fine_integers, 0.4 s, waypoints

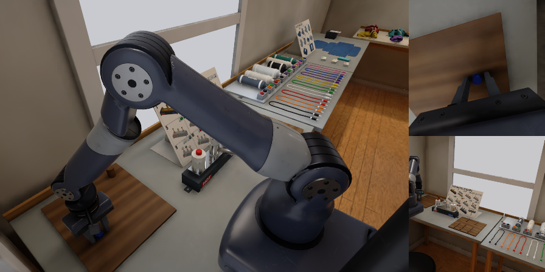R 490 279 26, 0 0 -100, 0 100 0, 36. Base. Camera 56 388 655, 45 -65 -61, -81 -59 3
49028,27909,2643,-23,-31392,29,3600,0,0,0

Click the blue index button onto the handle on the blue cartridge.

49019,27925,2657,-24,-31388,37,1000,4,4,-1
